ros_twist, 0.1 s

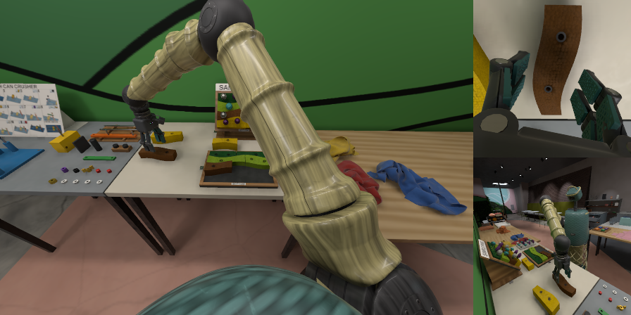R 867 18 80, -1 0 -100, -71 71 0, 69. Base. Head -28 41. Camera 125 -39 535, 67 -35 -66, -47 -88 0

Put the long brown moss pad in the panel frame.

twist: {linear: {x: 0.000, y: 0.000, z: 0.000}, angular: {x: 0.00, y: 0.00, z: 0.00}}
gripper: {position: 0.069}
cmd_vel: {linear: {x: 0.000, y: 0.000}, angular: {z: 0.00}}
head: {pan: 0.00, tilt: 0.00}
